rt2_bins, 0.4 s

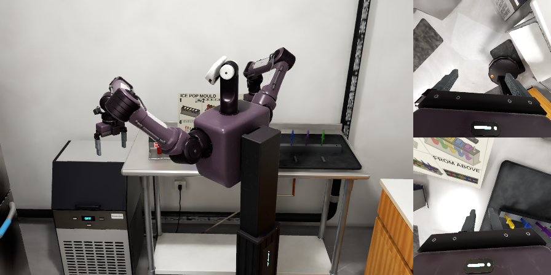R 365 -545 203, 0 1 -100, -47 -88 -1, 29. L 427 351 291, 1 5 -100, -4 -100 -5, 110. Base. Camera -926 1204 1067, 62 -66 -42, -73 -69 0

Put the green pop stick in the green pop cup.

0 131 128 126 130 128 128 187 130 127 127 128 129 127 0 68 61 82
